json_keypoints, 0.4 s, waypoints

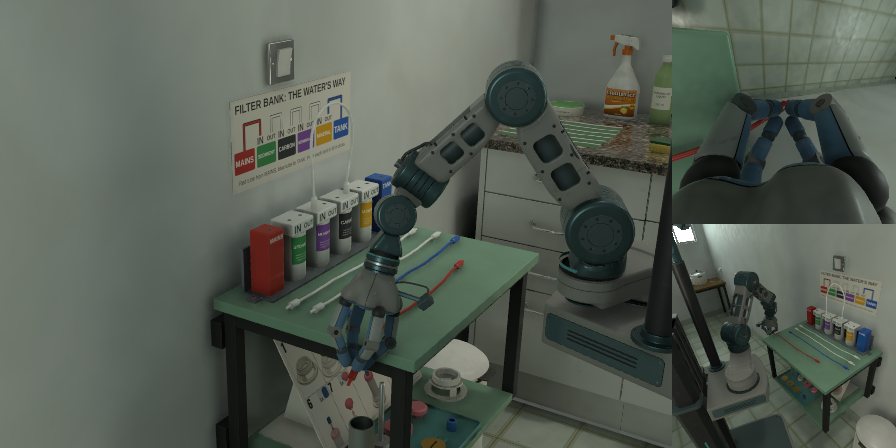R 308 503 0, -5 37 -93, 44 84 31, 13, tips 0 -16 157, 15 0 157, 0 16 158, -16 0 158. Camera -655 1367 719, 72 -61 -34, -65 -76 1
{"arm": {"points": [313.4, 458.7, 111.2, 300.7, 489.3, -5.3, 314.9, 516.8, 4.9], "thumb": [0.0, -15.9, 156.9], "index": [15.4, 0.0, 157.2], "middle": [0.0, 15.7, 157.5], "ring": [-15.7, 0.0, 157.6]}}

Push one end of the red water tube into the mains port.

{"arm": {"points": [308.8, 472.0, 101.2, 296.9, 501.5, -15.7, 311.2, 529.2, -5.5], "thumb": [0.0, -15.9, 157.9], "index": [15.7, 0.0, 157.6], "middle": [0.0, 15.4, 157.8], "ring": [-15.4, 0.0, 157.6]}}
